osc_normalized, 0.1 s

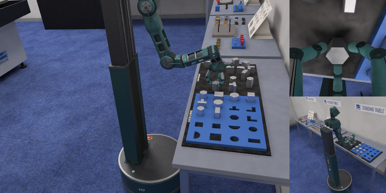R 453 90 882, 0 0 -100, -29 -96 0, 49, tips 0 -33 152, 28 16 153, -28 16 152. Base. Camera 579 -1426 1708, -32 79 -51, 94 32 -10

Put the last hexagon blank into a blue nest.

[0.003, 0.006, -0.002, 0.000, 0.000, 0.000, 0.33, 0.000, 0.000, 0.000, 0.000, 0.000, 0.000, 0.000, 0.000, 0.000, 0.000, 0.000, 0.000]
